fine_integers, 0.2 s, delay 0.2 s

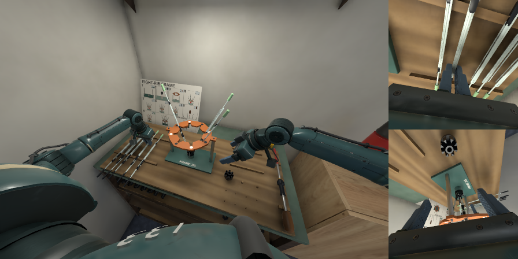R 479 7 935, 16 55 -82, -97 26 -1, 96. L 514 441 810, 21 0 -98, -1 100 0, 8. Base. Head 19 40. Camera 110 28 1342, 72 25 -64, 33 -95 0
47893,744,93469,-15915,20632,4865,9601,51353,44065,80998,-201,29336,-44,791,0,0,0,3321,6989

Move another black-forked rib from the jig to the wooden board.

47867,750,93445,-15915,20629,4869,9601,51322,44064,78747,-198,29337,-29,0,-12,14,1,3311,6989
